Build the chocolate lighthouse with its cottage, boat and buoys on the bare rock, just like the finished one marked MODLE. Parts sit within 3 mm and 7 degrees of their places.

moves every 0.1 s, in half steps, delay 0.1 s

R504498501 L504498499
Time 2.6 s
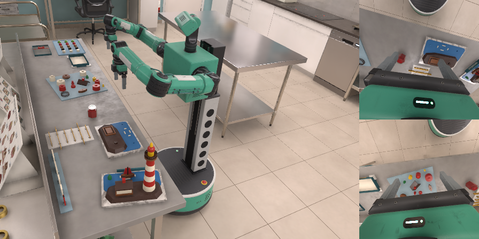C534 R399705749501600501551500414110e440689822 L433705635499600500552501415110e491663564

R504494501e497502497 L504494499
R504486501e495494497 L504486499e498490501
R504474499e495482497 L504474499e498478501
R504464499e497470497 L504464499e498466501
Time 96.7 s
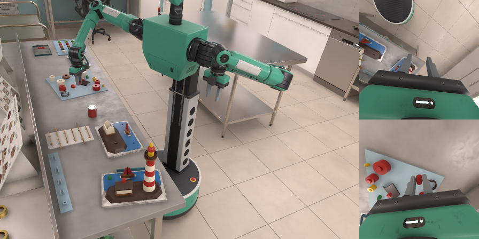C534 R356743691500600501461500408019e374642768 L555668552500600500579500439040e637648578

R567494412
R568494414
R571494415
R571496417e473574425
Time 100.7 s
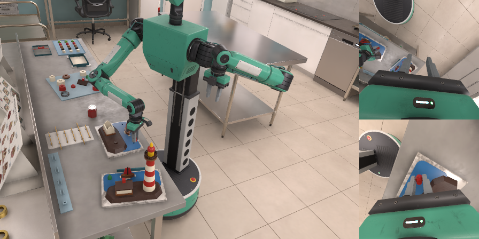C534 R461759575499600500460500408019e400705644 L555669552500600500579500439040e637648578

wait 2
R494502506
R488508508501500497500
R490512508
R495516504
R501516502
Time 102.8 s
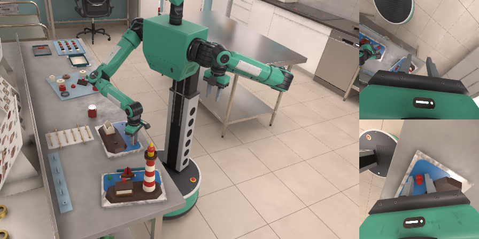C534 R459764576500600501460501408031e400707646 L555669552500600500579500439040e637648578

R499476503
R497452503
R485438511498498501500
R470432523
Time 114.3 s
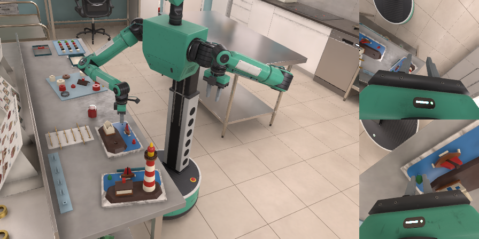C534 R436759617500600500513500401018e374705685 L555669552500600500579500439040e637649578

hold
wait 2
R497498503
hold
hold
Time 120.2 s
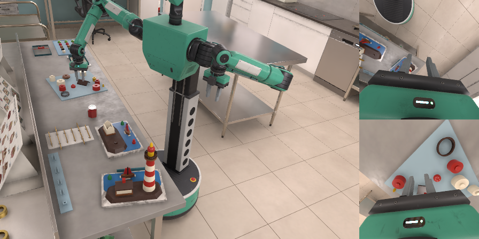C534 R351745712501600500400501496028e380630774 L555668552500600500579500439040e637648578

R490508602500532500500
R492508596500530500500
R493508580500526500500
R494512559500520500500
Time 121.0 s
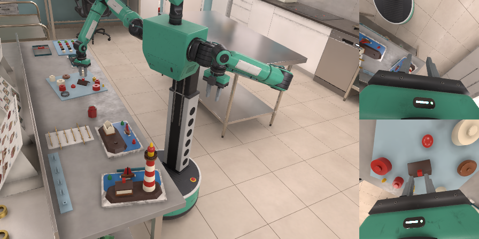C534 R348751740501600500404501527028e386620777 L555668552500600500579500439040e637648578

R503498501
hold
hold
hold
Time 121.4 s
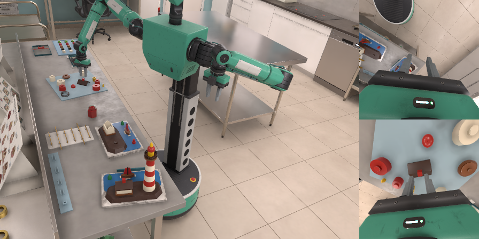C534 R348751740501600500404501527028e386621777 L555668552500600500579500439040e637648578

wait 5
R504500501
hold
hold
hold
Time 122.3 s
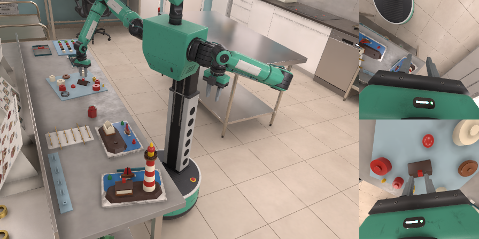C534 R348751740501600500404501527028e386621777 L555668552500600500579500439040e637648578

R499514498499498503500
R495528497
R496530499
R500524500
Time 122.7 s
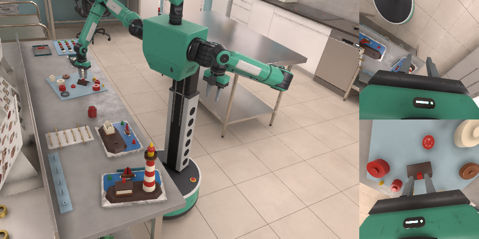C534 R348755739500600500403500526028e384623776 L555668552500600500579500439040e637648578

R503514501
hold
hold
R503498501500500500472
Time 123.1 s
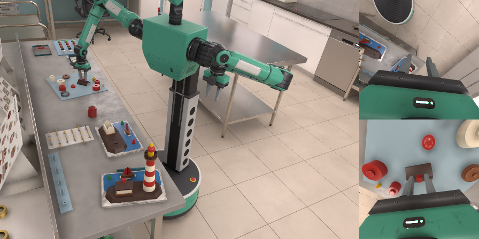C534 R348758739500600500403500526028e383625775 L555668552500600500579500439040e637648578

hold
hold
hold
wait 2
R502478499
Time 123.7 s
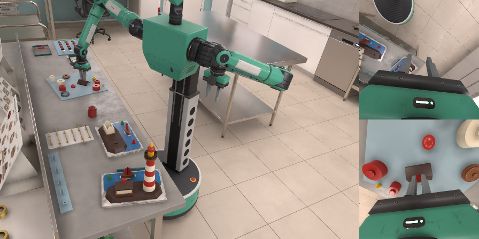C534 R348758739500600500403500526013e383625775 L555668552500600500579500439040e637648578

R504456492500498500500
R509450472501488502500e518478511
R518452447500476500500
R523452429500468500500
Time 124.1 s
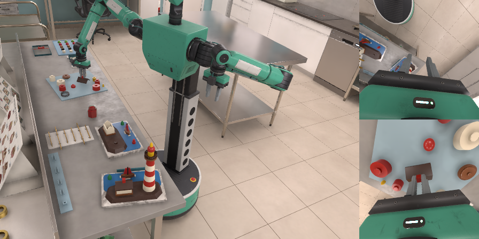C534 R348751736499600500403499522013e385622776 L555668552500600500579500439040e637648578

R524452416498464501500
R527454411498462501500
R530458412500464500500
R530466412500464500500
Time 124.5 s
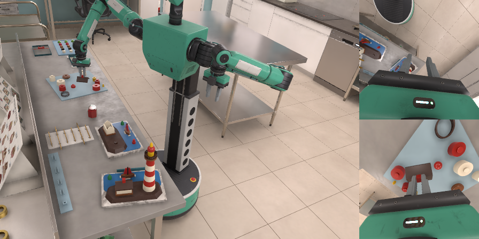C534 R353741719499600500400499496013e385621776 L555668552500600500579500439040e637648577

R531478416500464500500
R533486415498462501500
R533492417498462501500
R535494416500464500500
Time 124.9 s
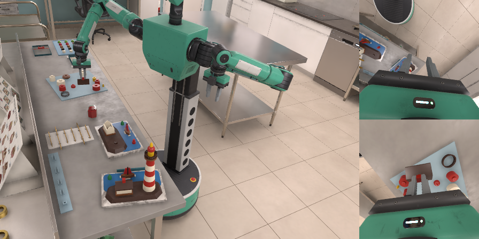C534 R360736699499600500405499468013e380629773 L555668552500600500579500439040e637648578

R535496416500464500500
R540496417498464501500
R540496419498464501500
R543496420500462500500
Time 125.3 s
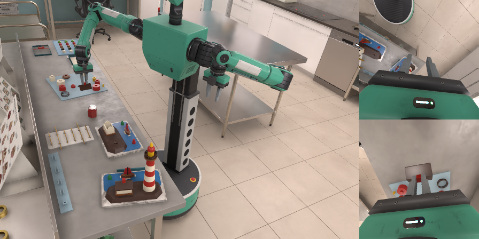C534 R367735680500600500418500443013e372645766 L555668552500600500579500439040e637648578

R543496422500462500500
R545496420498464501500
R545496420498464501500e475574420
R543496420500464500500e476566415
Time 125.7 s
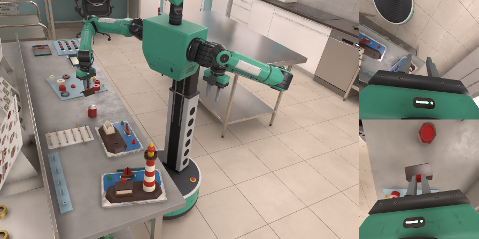C534 R377735662500600499437500422013e365663753 L555668552500600500579500439040e637648578

R543496420500464500500
R545496421498462501500
R546496423498462501500
R550496422500462500500
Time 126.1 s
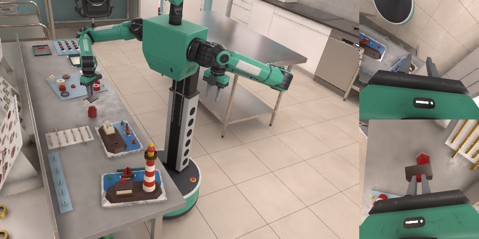C534 R386734644500600499462500408013e361677734 L555668552500600500579500439040e637648578

R550496424501464502500
R550496424499464503500
R553496425498462501500
R553494425498462501500
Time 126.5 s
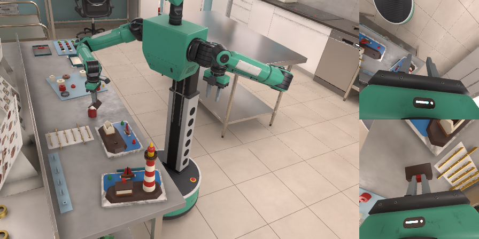C534 R396734627500600500489500401013e361687712 L555669552500600500579500439040e637648578

R554496427500464500500
R556496428500464500500
R556496428498462501500
R559496430498462501500
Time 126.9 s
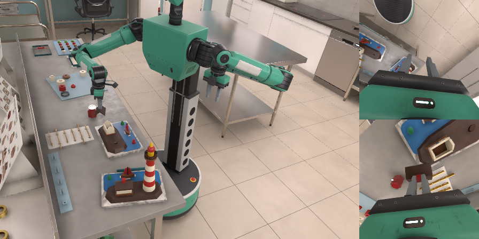C534 R408734610500600500517500402013e364691690 L555669552500600500579500439040e637648578

R556498435499466498500
R546504449499472498500
R532512464498480501500
R517522482498490501500
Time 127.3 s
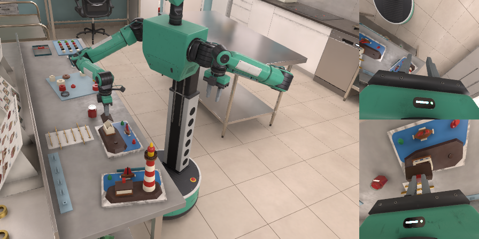C534 R420734595501600500542500409013e370691672 L555669552500600500579500439040e637648578

R503526497
R499518504
hold
hold
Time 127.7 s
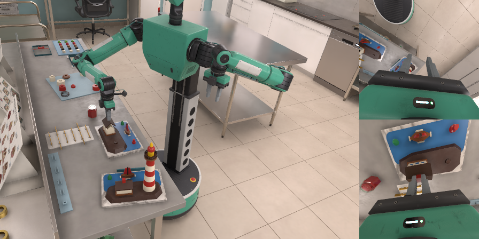C534 R422739593500600500546500411013e372693670 L555669552500600500579500439040e637648578

R501498502
R501498502500498500500
hold
hold
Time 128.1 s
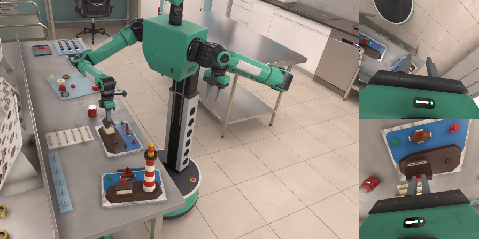C534 R422739592500600500547500412013e372693670 L555669552500600500579500439040e637648578

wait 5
R497498503
hold
hold
hold
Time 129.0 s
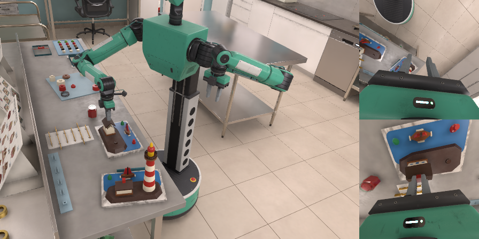C534 R421739593500600500547500412013e372693670 L555669552500600500579500439040e637648578

R500504506500502500500
R499512509
R499516509
R499516504
R501510502
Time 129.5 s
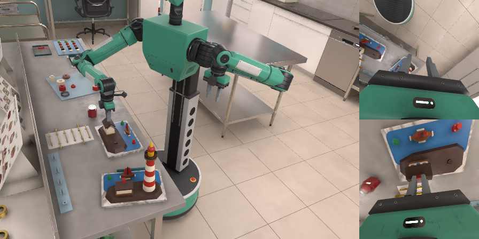C534 R421741593500600500546500411013e372694671 L555669552500600500579500439040e637648578

hold
hold
R499498504
hold
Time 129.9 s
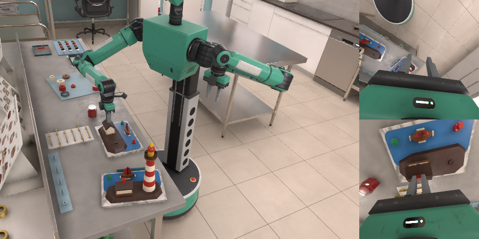C534 R421743593500600500546500411013e372694671 L555669552500600500579500439040e637648578

hold
hold
R499502503
R499506503
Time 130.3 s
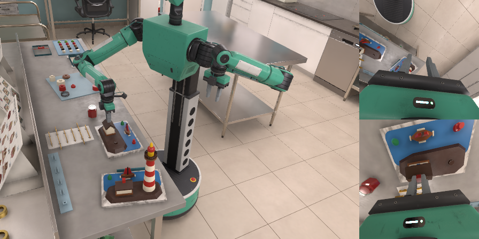C534 R421743594500600500546500411013e372694671 L555669552500600500579500439040e637648578

R501508502
R501506502
hold
hold
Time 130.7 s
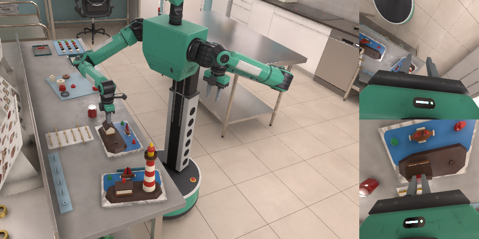C534 R421745593500600500546500411013e372695671 L555669552500600500579500439040e637648578

R499500504500500500511
hold
hold
hold
R501498502
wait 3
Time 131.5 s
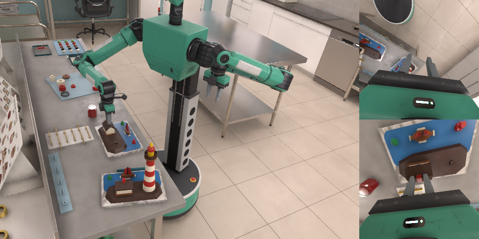C534 R421745593500600500546500411024e372695671 L555669552500600500579500439040e637648578

R499478503
R496458506498500501503e497490497
R487456519499502503500
R474468536500502500508
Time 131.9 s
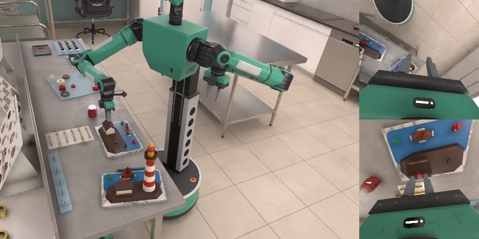C534 R421739594500600500546500411024e372694671 L555669552500600500579500439040e637648578

R455484555500504500500
R443496570500504500512
R436502580500504500500
R431502584500504500506
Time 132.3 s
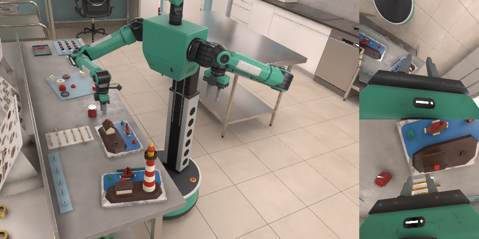C534 R411736606500600500544500410036e366691683 L555669552500600500579500439040e637648578

R431504584500504500500
R431506584502506499506
R431508584502506499500
R431508584500504500506
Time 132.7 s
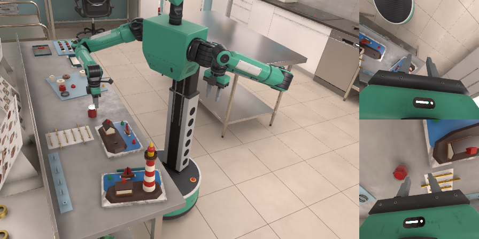C534 R396738625500600500540500408048e360685707 L555669552499600500579500439040e637648578

R432506586500504500500
R432506586500504500506
R431506584500506500500
R433506584500506500506
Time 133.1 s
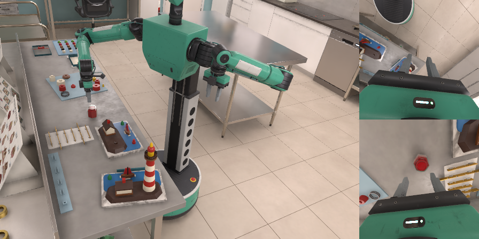C534 R381739643500600500537500407060e360675730 L555668552500600500579500439040e637648578

R431506584
R431508584501504502505
R433506584503506501500
R433506584502506499500
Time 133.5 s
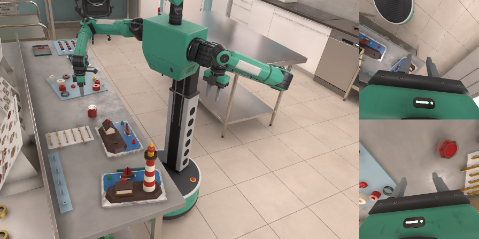C534 R366741662500600500533500406071e364663749 L555668552500600500579500439040e637648578

R431506584500504500500
R431506584500504500500
R431506584500506500500
R433508584
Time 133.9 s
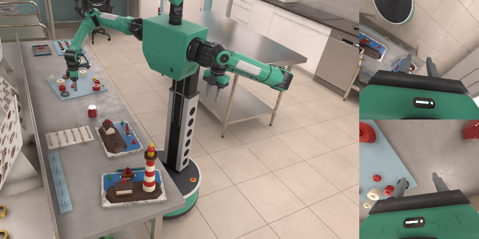C534 R351742680500600500530500405071e369652761 L555668552500600500579500439040e637648578

R433508584500504500500
R433506584500506500500
R433508584501506502500
R433508584501504502500
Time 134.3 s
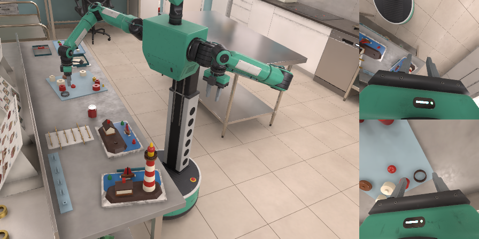C534 R336744698500600500526500403071e373643768 L555668552500600500579500439040e637648578

R433508584500504500500
R435510583500506500500
R434510581
R438508578503504501500
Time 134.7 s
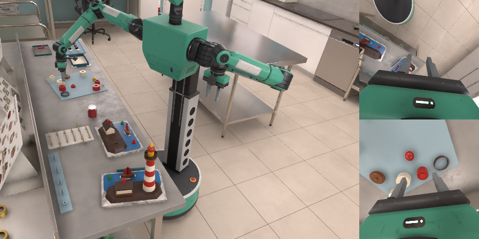C534 R321746717500600500523499403071e375639770 L555668552500600500579500439040e637648578

R450508563
R463512548500504500500
R480518528
R493520511
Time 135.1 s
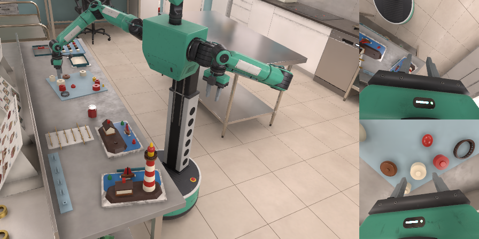C534 R311749729500600500520500402071e375640769 L555668552500600500579500439040e637648578

R501514502
hold
hold
hold
hold
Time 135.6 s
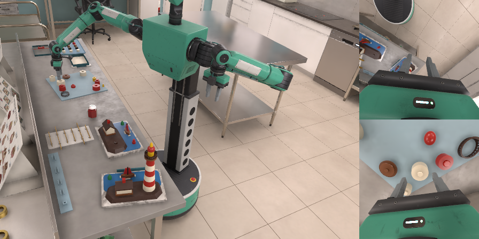C534 R310751730500600500520500402071e374642768 L555668552500600500579500439040e637648578

hold
R504498499
R506498498
hold
hold
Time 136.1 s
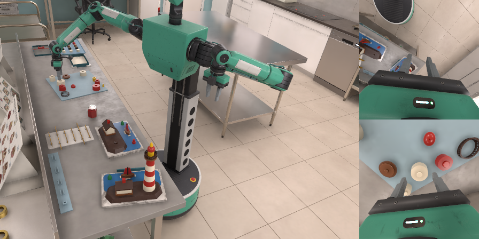C534 R311751729500600500520500402071e374642768 L555668552500600500579500439040e637648578

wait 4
R502516499
R501534497
R502540499
R502540499
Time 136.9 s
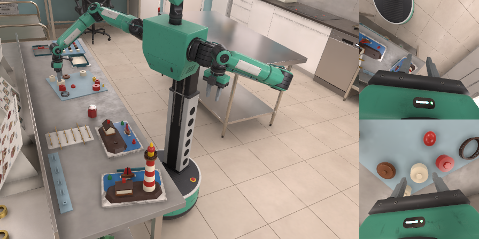C534 R310755729500600500520500402071e373644767 L555668552500600500579500439040e637648578

R503532501
R504522501
R503510501501500502500
hold
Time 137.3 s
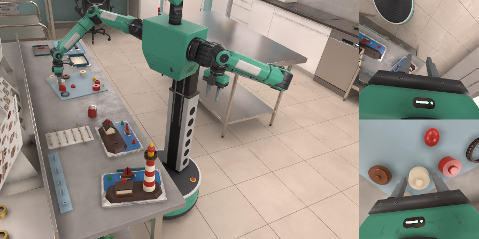C534 R310763729500600500520500402071e371649765 L555668552500600500579500439040e637648578

hold
R503498501500500500460
R503498501500500500460
R503498501500500500460
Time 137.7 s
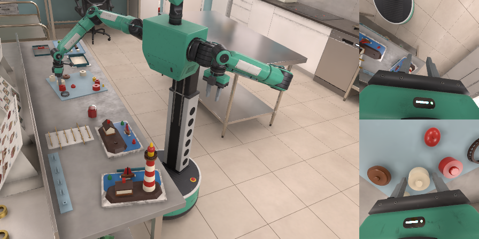C534 R310763729500600500520500402069e371649765 L555668552500600500579500439040e637648578

R503498501500500500490
R501498502500500500490
R501498502500500500490
R502498499
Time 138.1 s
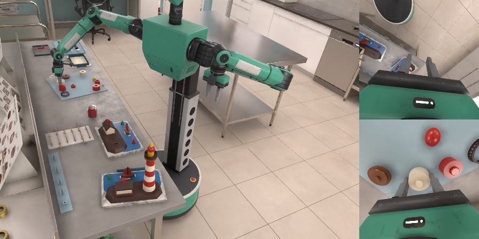C534 R310763729500600500520500402055e371649765 L555668552500600500579500439040e637648578

hold
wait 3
R503476501
R504452499
R511432490498498501500
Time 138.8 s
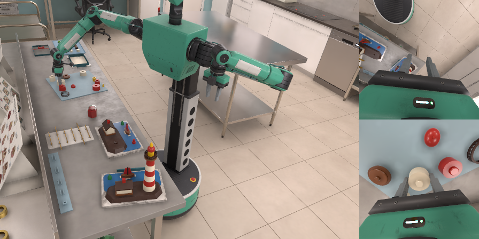C534 R311762729500600500520500402055e372648765 L554668552500600500579500439040e637648578

R523426473e519466525
R539436453500496500500
R552458436500494500500
R562472426500492500500
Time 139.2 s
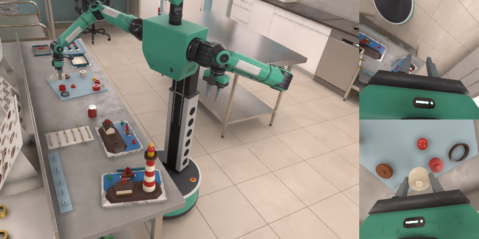C534 R315748723499600500522500402055e375641770 L555668552500600500579500439040e637648578

R564476421500492500500
R567480418500492500500
R569482418500492500500
R569482416500492500500
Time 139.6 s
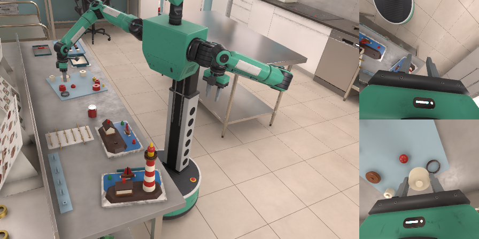C534 R329743706499600500528501404055e375640770 L555668552500600500579500439040e637648578

R567484418499492498500
R567486418497492499500
R569490416498492501500
R569490416500492500500
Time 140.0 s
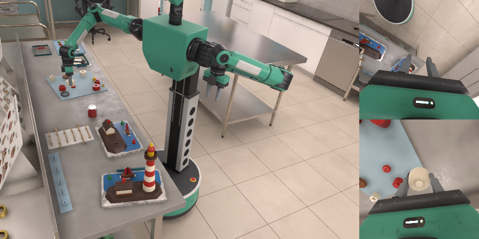C534 R343740687499600500534500406055e372646766 L555668552500600500579500439040e637648578

R569490418500492500500
R569490418500492500500
R569490416499492498500e472556436
R567490418499492498500e473552433
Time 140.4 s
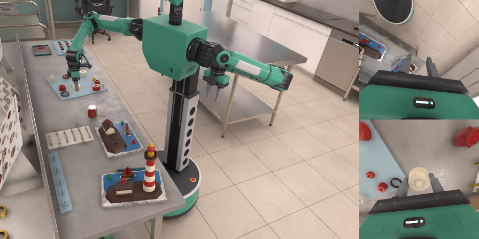C534 R358739668499600500539501408055e366657756 L555668552500600500579500439040e637648578

R569490418498492501500e476554424
R567492418498492501500e481558418
R569490416498492501500e482556409
R567490418500492500500
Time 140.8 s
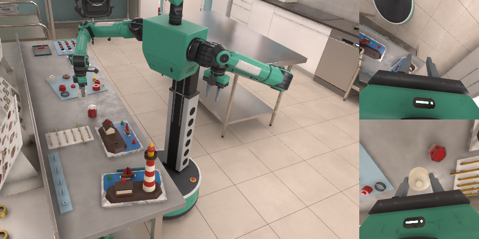C534 R373737649499600500545500411055e361669740 L555668552500600500579500439040e637648578

R567490418500492500500
R569492418499492498500
R569490418497492499500
R567490418498492501500
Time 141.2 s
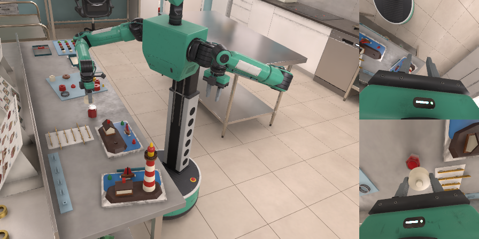C534 R387736631500600500550500413055e359680718 L555668552500600500579500439040e637649578

R567490418500492500500
R568492420500492500500
R567492418498492501500
R569494418498492501500
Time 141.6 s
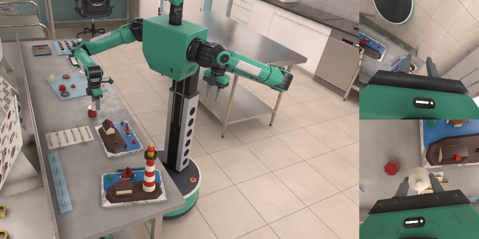C534 R402734612500600500555500417055e362687694 L555669552500600500579500439040e637649578

R567496418500492500500
R566496419499492498500
R567496418497492499500
R566498421498492501500
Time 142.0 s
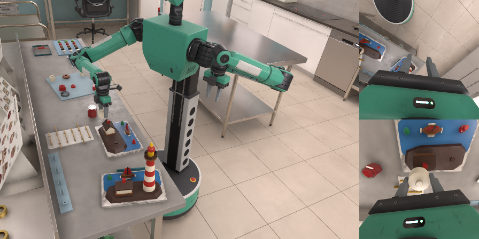C534 R417734593500600500560500420055e370690671 L555669552500600500579500439040e637649578

R565504423498492501500e557506413
R559528432498492501500e559516430
R549552444498494501500
R537566458499496498500
